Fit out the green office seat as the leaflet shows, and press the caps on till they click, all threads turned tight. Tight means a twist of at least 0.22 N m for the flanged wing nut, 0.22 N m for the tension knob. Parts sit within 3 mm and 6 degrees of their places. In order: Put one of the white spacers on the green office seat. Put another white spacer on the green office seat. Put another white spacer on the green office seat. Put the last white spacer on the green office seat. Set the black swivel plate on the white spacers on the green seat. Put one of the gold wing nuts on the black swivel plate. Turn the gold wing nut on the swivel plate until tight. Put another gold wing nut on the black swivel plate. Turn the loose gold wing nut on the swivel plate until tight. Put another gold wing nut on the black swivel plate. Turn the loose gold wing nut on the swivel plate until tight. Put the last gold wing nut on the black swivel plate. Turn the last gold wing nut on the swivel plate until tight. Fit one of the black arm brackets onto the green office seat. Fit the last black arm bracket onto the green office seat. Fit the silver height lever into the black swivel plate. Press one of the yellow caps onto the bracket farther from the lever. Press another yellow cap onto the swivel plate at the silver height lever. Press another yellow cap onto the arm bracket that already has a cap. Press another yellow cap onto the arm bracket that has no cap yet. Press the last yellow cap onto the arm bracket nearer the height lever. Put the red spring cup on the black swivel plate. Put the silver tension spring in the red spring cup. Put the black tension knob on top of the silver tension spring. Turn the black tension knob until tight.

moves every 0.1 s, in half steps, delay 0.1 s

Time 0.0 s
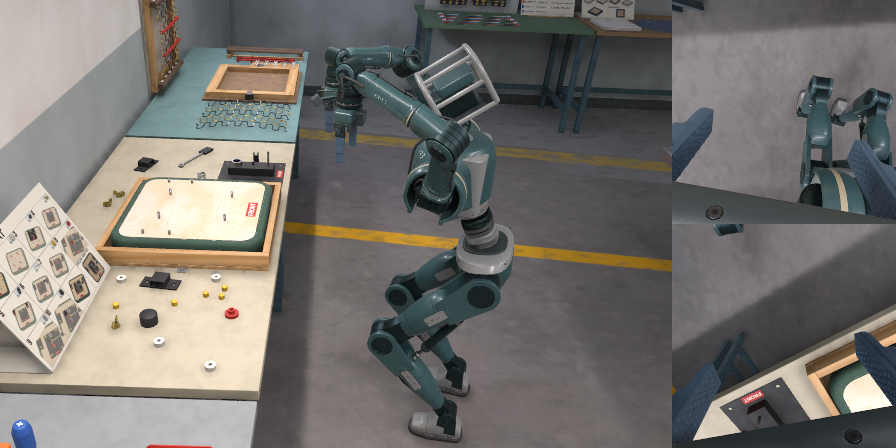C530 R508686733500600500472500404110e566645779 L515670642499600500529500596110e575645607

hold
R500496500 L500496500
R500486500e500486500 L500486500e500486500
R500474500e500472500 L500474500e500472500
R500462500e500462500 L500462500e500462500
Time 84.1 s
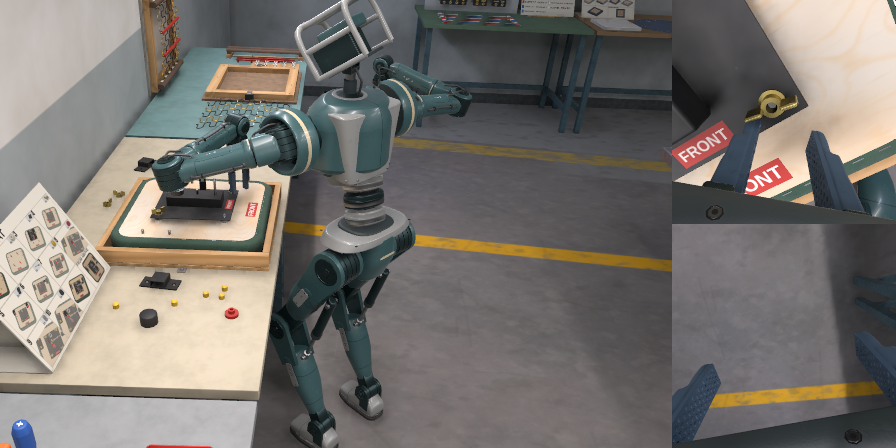C530 R550712815500600500400500500110e613678780 L432731704499600500569501573039e399687637

L455498532499486502500
L465498539500486500500
L481500538502486501500
L500500534502486501500
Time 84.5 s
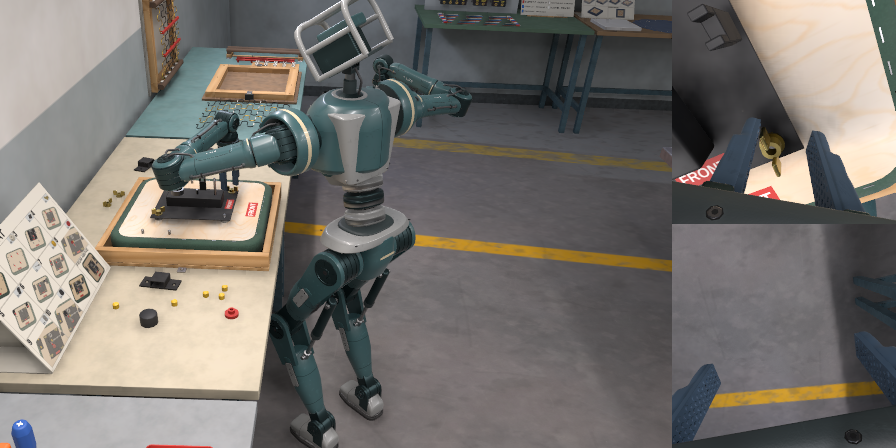C530 R549712815500600500400500500110e613678780 L425731710499600500561501579039e398687639

L511500533500486500500
L520500527500486500500
L527500517499486502500
L538500498500488500500
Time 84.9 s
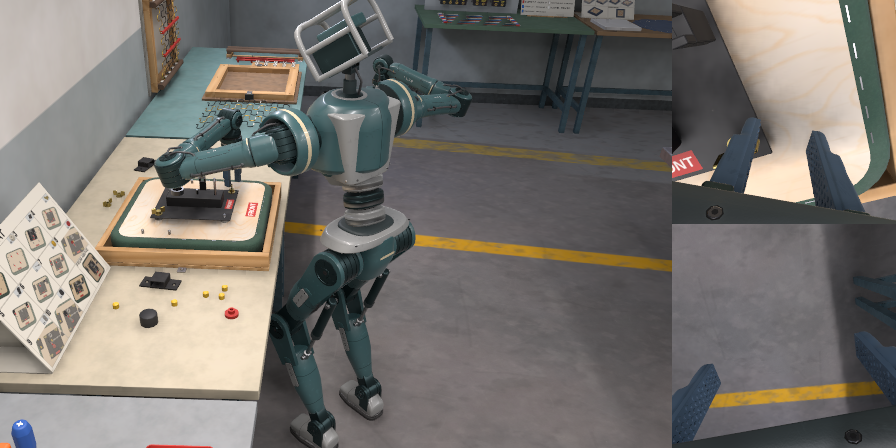C530 R549712815500600500400500500110e613678780 L427731716498600499553501585039e398689647

L546500481500488500500
L535500471500486500500e500498490
L522502469500486500500
L503500468498486499500
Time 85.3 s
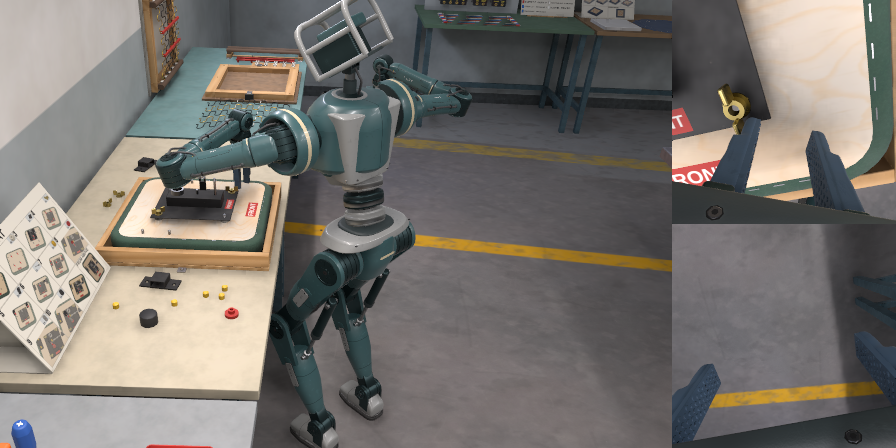C530 R550712815500600500400500500110e613678780 L435731711498600500543501590039e398690647

L490500466498486499500
L478500472500486500500
L471500482500486500500
L458498497500486500500
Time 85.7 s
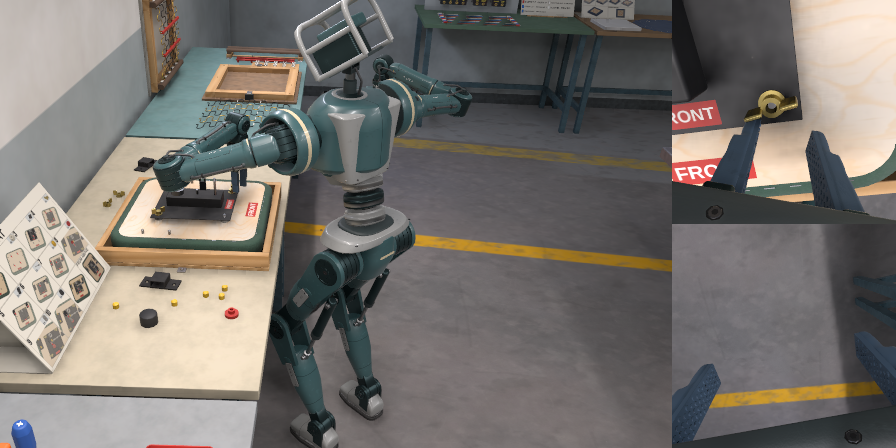C530 R550712815500600500400500500110e613678780 L433731706498600500535501594039e399689641

L446498511499486502500
L449500520499486502500
L466500527500486500500
L485500531500486500500
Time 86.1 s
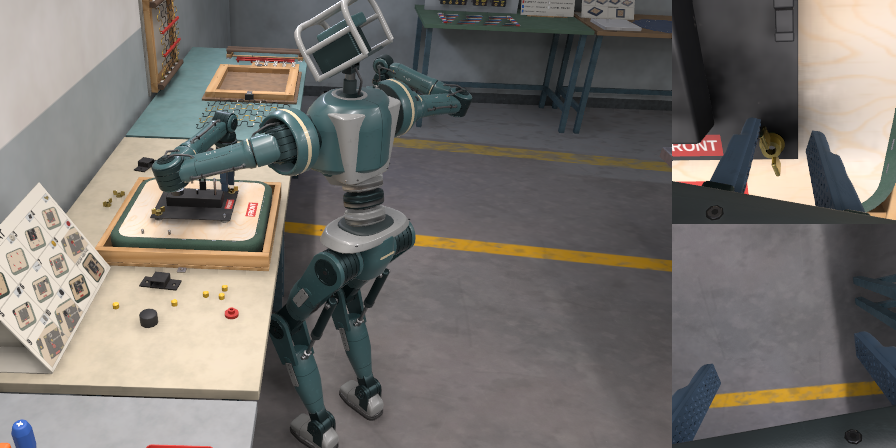C530 R549712815500600500400500500110e613678780 L422731709499600499523501597039e399688639

L499500536500486500500
L508500533502486501500
L519500526502486501500
L535500513500486500500
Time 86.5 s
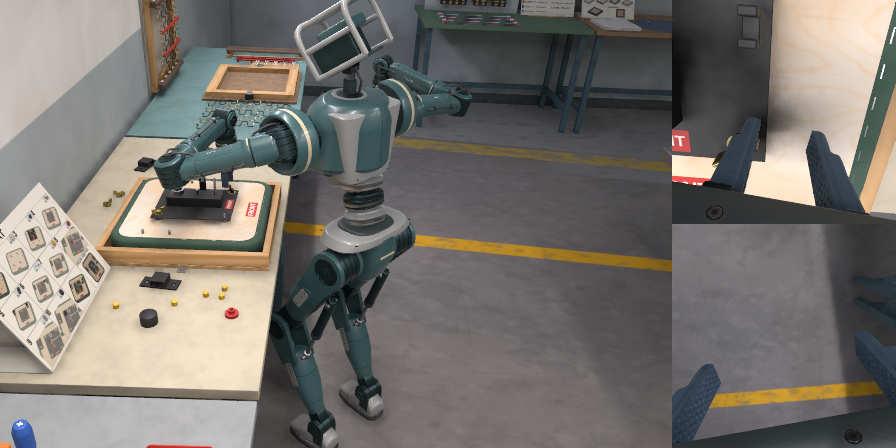C530 R549712815500600500400500500110e613678780 L424731716498600499513501599039e398689646

L549502500500486500500
L545502488500486500500
L533500482500486500500
L514500473498486499500
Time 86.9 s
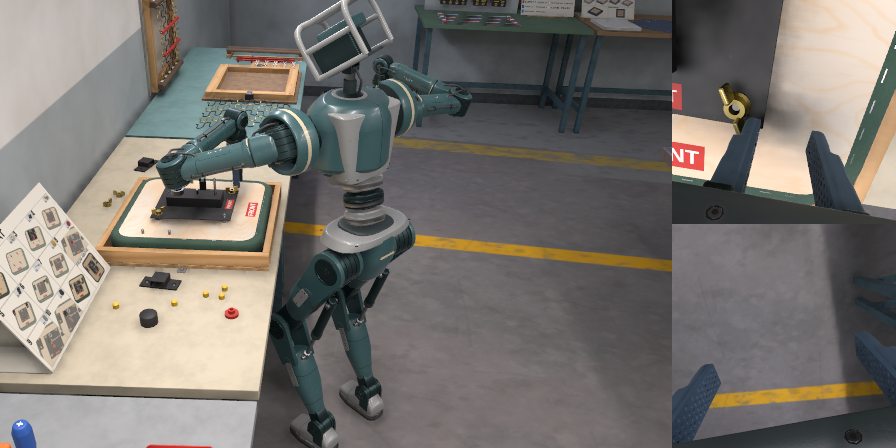C530 R550712815500600500400500500110e613678780 L432731714498600499502501600039e399691649

L503500465498486499500
L493500465498486499500
L482500470500486500500
L463498479500486500500
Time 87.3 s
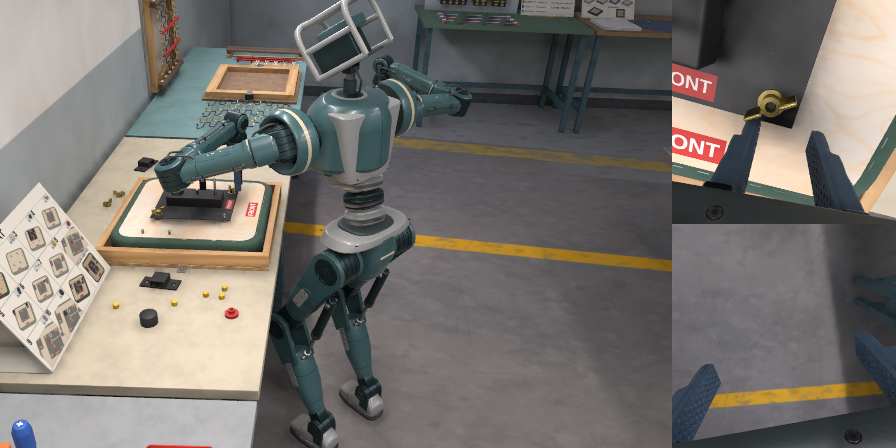C530 R550712815500600500400500500110e613678780 L431731708499600499492501600039e399690641

L448498487500486500500
L447500499499486502500
L459500510499486502500
L474500523500486500500
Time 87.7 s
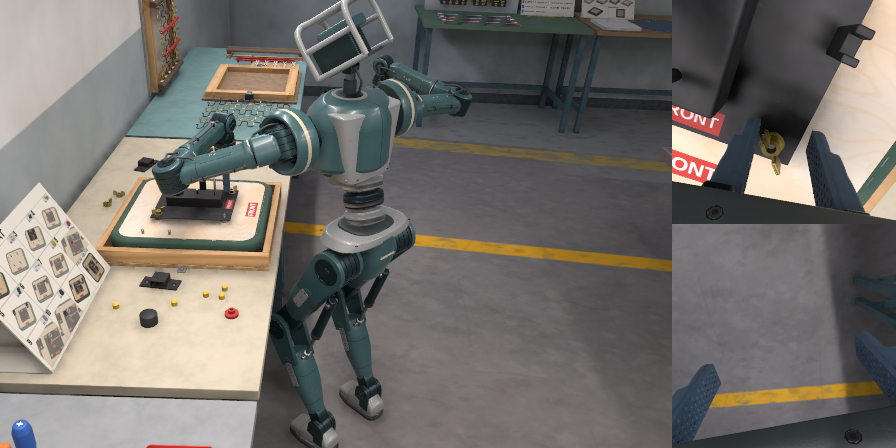C530 R549712815500600500400500500110e613678780 L422731706499600499482501598039e399688636

L484500533500486500500
L496500534500486500500
L507500532500486500500
L526500526499486502500e497504535
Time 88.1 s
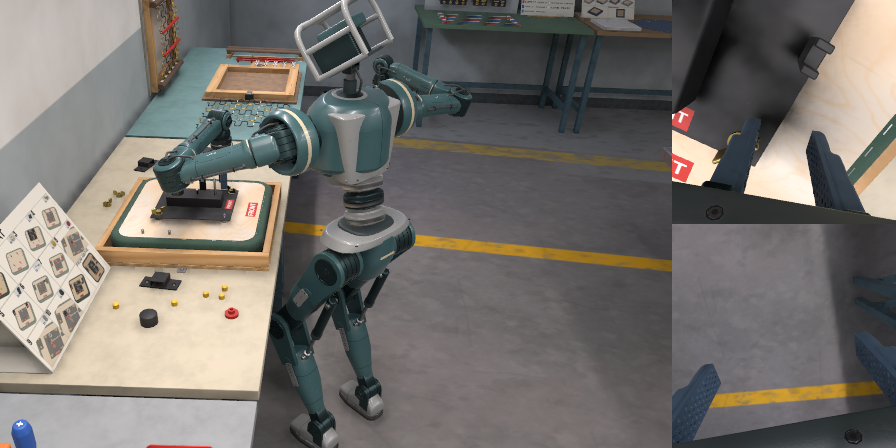C530 R549712815500600500400500500110e613678780 L420731713499600498472501596039e399689641

L544502521499486502500
L546502508500488500500
L538500495501486498500
L525500479500486500500
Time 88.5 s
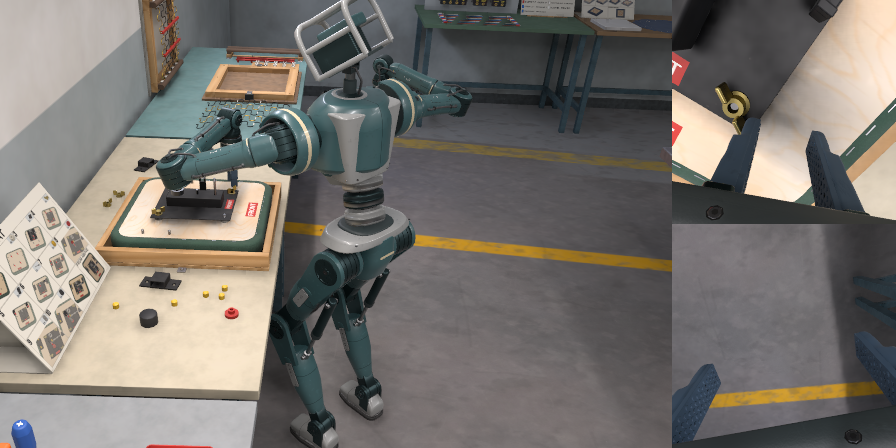C530 R550712815500600500400500500110e613678780 L427731716499600498463502593039e399691648

L516500470500486500500
L507500466500486500500
L496498465498486499500
L476498465498486499500
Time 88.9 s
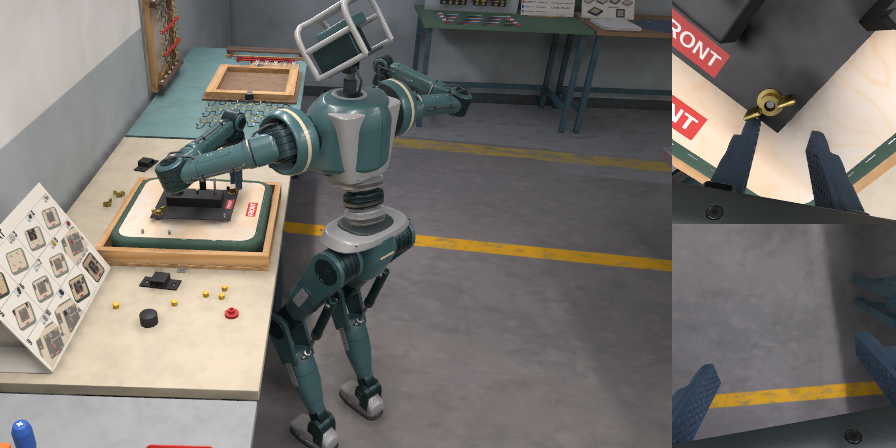C530 R550712815500600500400500500110e613678780 L430731710499600499453501588038e399691644

L457500467500486500500
L451500482
L459500503
L497500508500498500500
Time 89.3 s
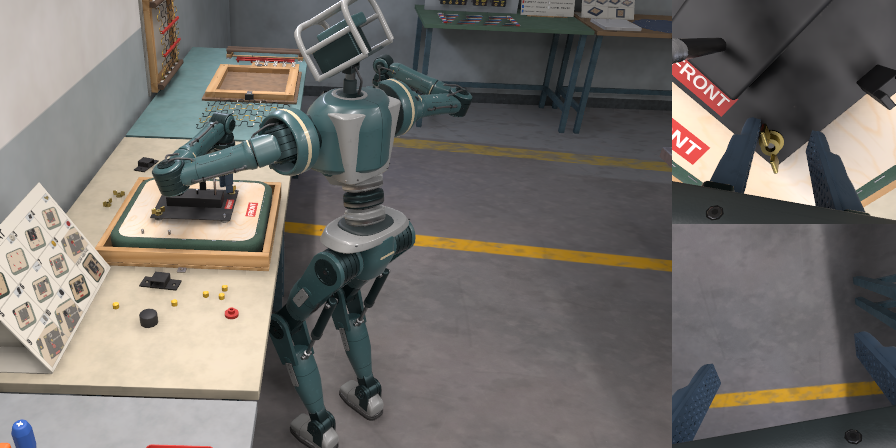C530 R550712815500600500400500500110e613678780 L421731705500600498447501585039e400689635

L537500499
L542500493
hold
L503500500
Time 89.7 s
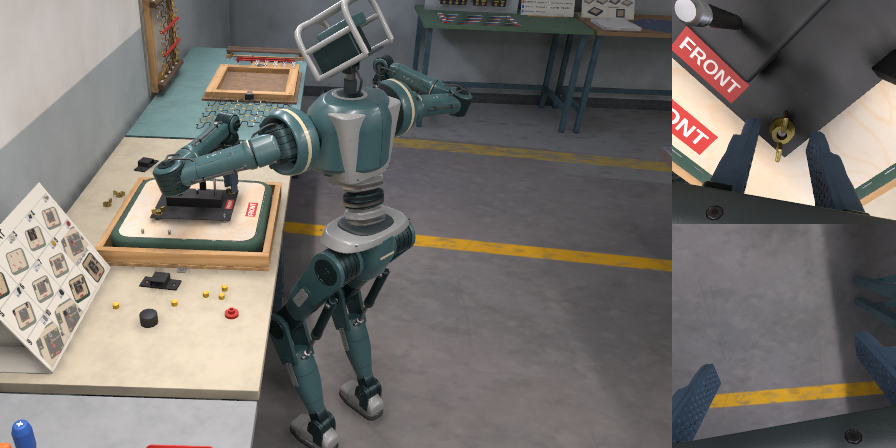C530 R550712815500600500400500500110e613678780 L427731705499600499446501584039e400690637

hold
L500500500500500500461
hold
hold
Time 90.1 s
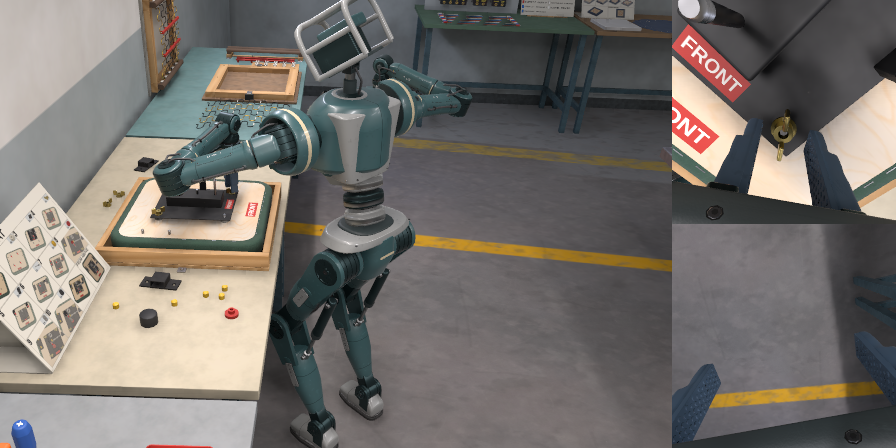C530 R550712815500600500400500500110e613678780 L427731705499600499446501584031e400690637

hold
hold
hold
L500500500500502500500
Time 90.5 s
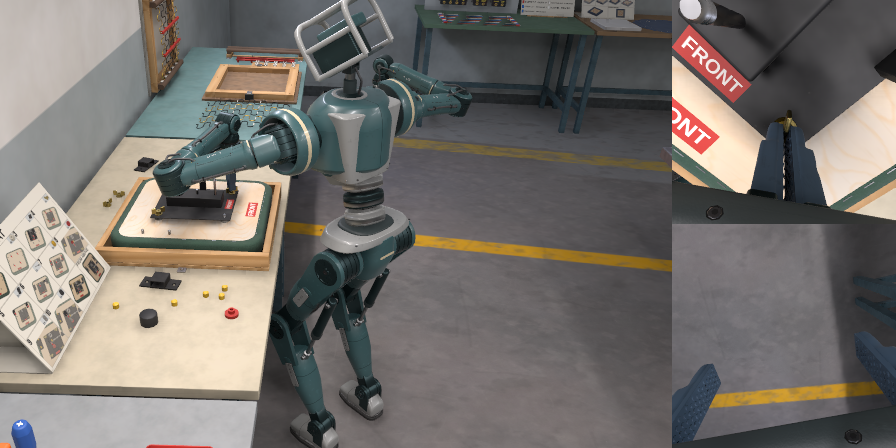C530 R550712815500600500400500500110e613678780 L427731705499600498446501584003e400690637

L499500502500526500500
L499500502500556497500
L499500502500572497500
L499500502501576498500e496488499
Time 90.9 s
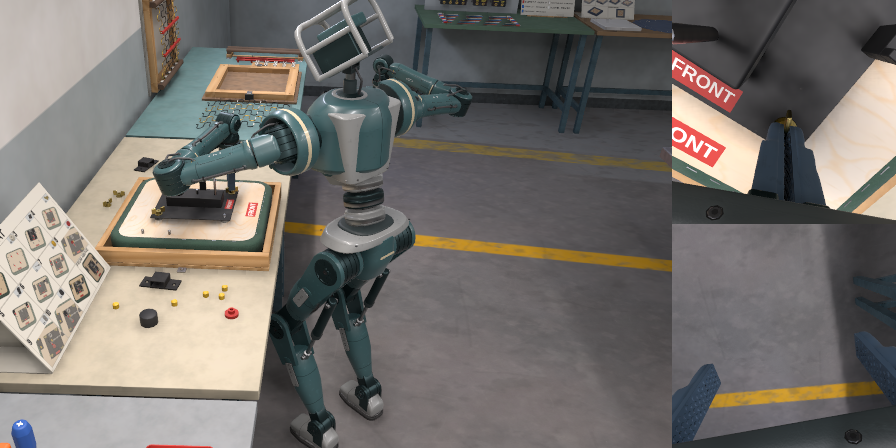C530 R550712815500600500400500500110e613678780 L427731705499600498477502597003e399689637

L500500500502578497500
L500500500501576496500
L500500500500570497500
L500500500500560497500
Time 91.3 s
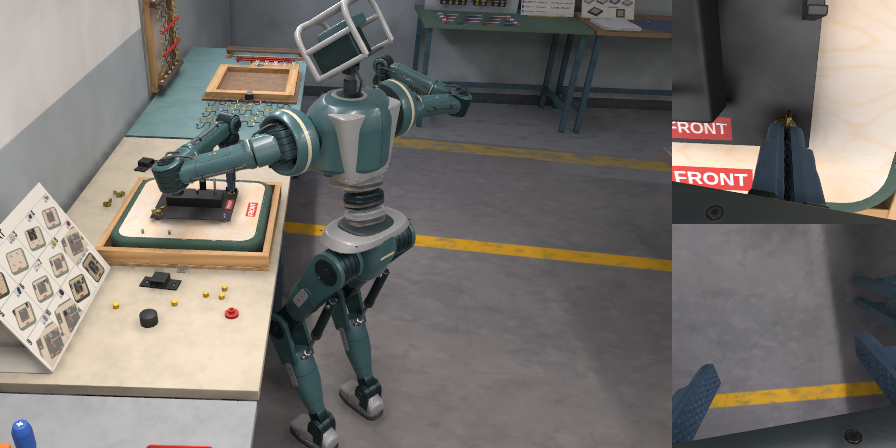C530 R550712815500600500400500500110e613678780 L427731705499600499531502595003e399688637

L500500500500556497500
L500500500500552497500
L500500500500536497500
hold
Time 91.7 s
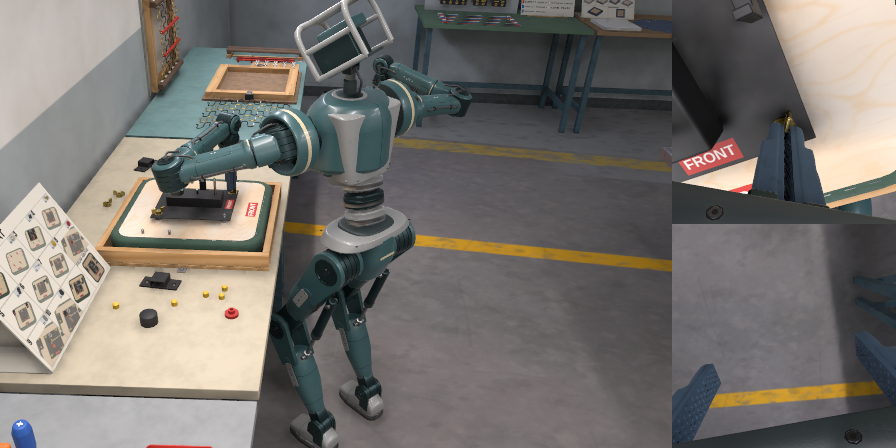C530 R550712815500600500400500500110e613678780 L427731705499600499560501580003e399687637

L500500500498504499500
hold
R502500501500502500460 L500500500498502499511
R508508516500524500460
R516518536500552500460 L500498500
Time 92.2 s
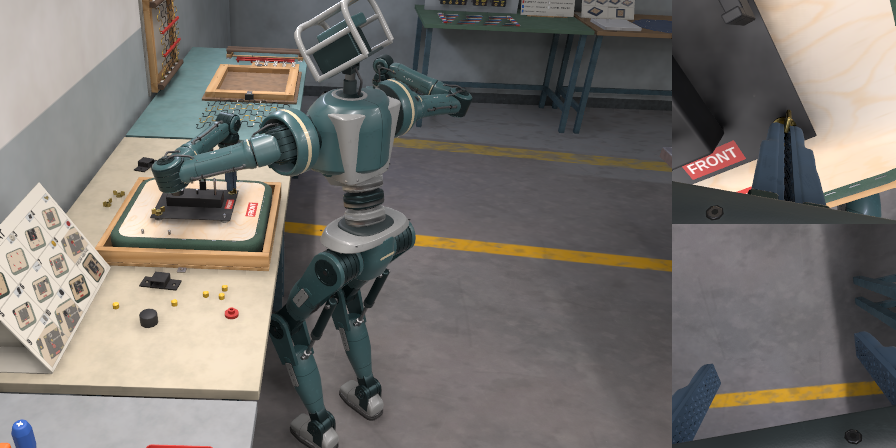C530 R550712815500600500400500500106e613678780 L427731705499600499562501578005e399687637

R521524547500574500460 L500486500
R522522545500586500460 L500468500
R521520542500590500460e499500502 L495440494
R520520541501590498460e497502505 L487414484e493450490
